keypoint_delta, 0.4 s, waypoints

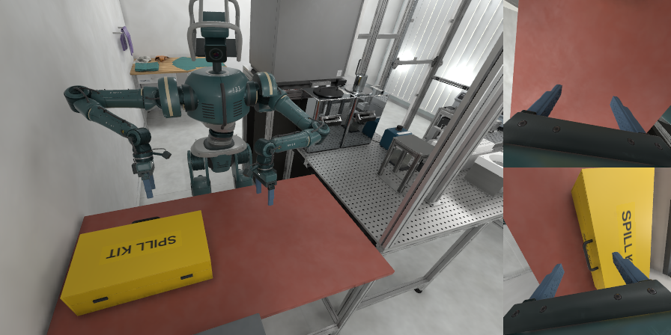R -365 630 670, 12 93 -36, 28 -38 -88, 90. L 76 665 691, 5 98 -21, -42 21 88, 90. Base. Camera 843, 2 60 80, 100 -4 0

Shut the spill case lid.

done
